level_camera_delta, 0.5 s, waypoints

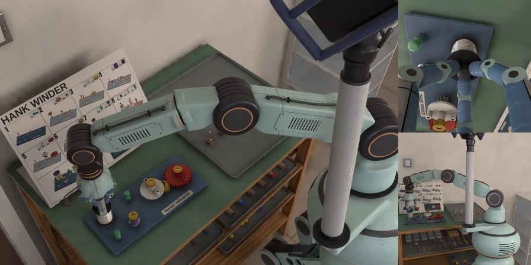R -258 1070 662, 1 100 0, -35 0 94, 13, tips 0 -16 144, 11 8 144, -12 7 144. Base. Camera 1162, 0 76 65, 100 0 0

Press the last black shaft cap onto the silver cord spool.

R524450523500500500503t500498501i502501500m498501500 B500500500
